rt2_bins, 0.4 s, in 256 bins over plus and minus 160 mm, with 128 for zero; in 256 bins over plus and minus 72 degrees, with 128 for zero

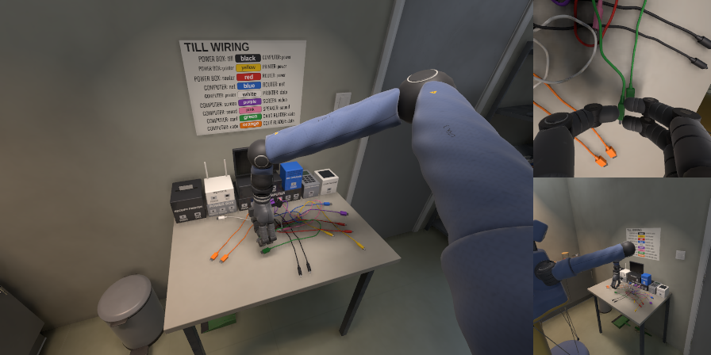R 695 -179 854, -10 5 -99, -99 -14 9, 4, tips 0 -15 158, 15 12 161, -15 11 161. Base. Head -17 32. Camera 143 -32 1500, 81 -25 -54, -29 -96 0

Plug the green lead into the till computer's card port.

0 115 125 127 130 113 134 255 128 128 128 128 128 128 128 128 128 128 128 128 128 128
